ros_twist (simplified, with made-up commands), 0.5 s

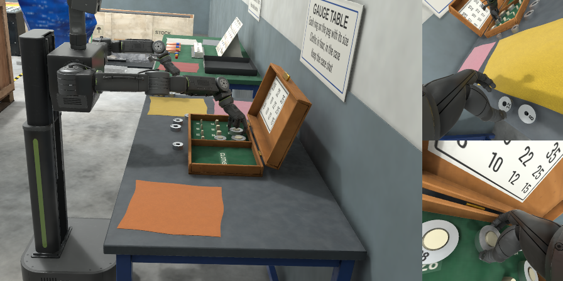R 711 -56 26, 0 0 -100, 82 -57 0, 48, tips 12 8 105, 20 69 105, 5 69 105, -8 36 47, -19 35 43. L 417 464 66, 0 0 -100, -82 57 0, 50, tips 13 -8 105, 20 -71 105, 5 -70 105, -8 -34 56, -18 -33 50. Base. Camera 471 -1783 703, 7 92 -39, 100 -5 7

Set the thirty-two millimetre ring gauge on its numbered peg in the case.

right_twist: {linear: {x: 0.000, y: -0.001, z: -0.003}, angular: {x: 0.00, y: 0.00, z: 0.00}}
right_gripper: {position: 0.058}
right_thumb: {thumb_x: -0.004, thumb_y: -0.062, thumb_z: 0.008}
right_index: {index_x: 0.002, index_y: 0.034, index_z: 0.004}
right_middle: {middle_x: 0.000, middle_y: 0.033, middle_z: 0.006}
right_ring: {ring_x: 0.000, ring_y: 0.000, ring_z: 0.000}
right_little: {little_x: 0.000, little_y: 0.000, little_z: 0.000}
left_twist: {linear: {x: -0.001, y: 0.000, z: 0.000}, angular: {x: 0.00, y: 0.00, z: 0.00}}
left_gripper: {position: 0.050}
left_thumb: {thumb_x: 0.000, thumb_y: 0.000, thumb_z: 0.000}
left_index: {index_x: 0.000, index_y: 0.000, index_z: 0.000}
left_middle: {middle_x: 0.000, middle_y: 0.000, middle_z: 0.000}
left_ring: {ring_x: 0.000, ring_y: 0.000, ring_z: 0.000}
left_little: {little_x: 0.000, little_y: 0.000, little_z: 0.000}
cmd_vel: {linear: {x: 0.000, y: 0.000}, angular: {z: 0.000}}
